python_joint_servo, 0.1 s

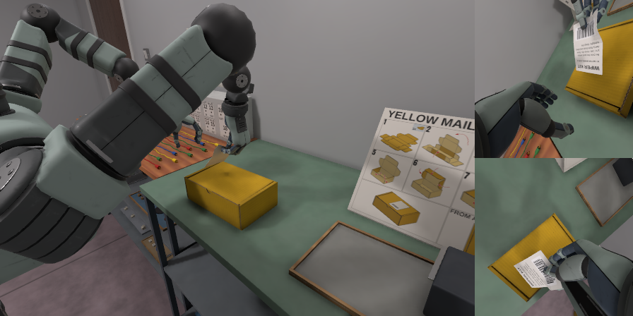R joints 124 10 64 81 68 -39 71, 511 -10 1038, -3 70 -71, 2 -71 -70, 0, tips 13 36 105, 18 45 105, 4 44 105, -11 39 102. L joints 152 29 25 124 24 3 -27, 486 169 1016, 0 0 -100, -95 31 0, 52, tips 12 -6 105, 17 -71 105, 3 -71 105, -11 -72 102. Torso joints 729. Base. Camera 71 -545 1317, 60 69 -41, 73 -68 -6
right.servo_j([2.158, 0.177, 1.122, 1.408, 1.187, -0.675, 1.235])
right.gripper.move(0.000)
right.move_thumb(0.013, 0.036, 0.105)
right.move_index(0.018, 0.045, 0.105)
right.move_middle(0.004, 0.044, 0.105)
right.move_ring(-0.011, 0.039, 0.102)
left.servo_j([2.646, 0.503, 0.430, 2.160, 0.425, 0.048, -0.465])
left.gripper.move(0.052)
left.move_thumb(0.012, -0.006, 0.105)
left.move_index(0.017, -0.071, 0.105)
left.move_middle(0.003, -0.071, 0.105)
left.move_ring(-0.011, -0.072, 0.102)
torso.move(0.729)
base.move(0.000, 0.000, 0.000)

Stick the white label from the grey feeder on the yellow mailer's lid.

right.servo_j([2.100, 0.193, 1.114, 1.441, 1.146, -0.607, 1.259])
right.move_thumb(0.014, 0.052, 0.098)
right.move_index(0.017, 0.037, 0.102)
right.move_middle(0.004, 0.038, 0.103)
left.servo_j([2.599, 0.405, 0.499, 2.131, 0.436, 0.061, -0.363])
left.gripper.move(0.044)
left.move_thumb(0.013, -0.010, 0.105)
left.move_index(0.017, -0.066, 0.105)
left.move_middle(0.003, -0.066, 0.105)
left.move_ring(-0.011, -0.067, 0.102)
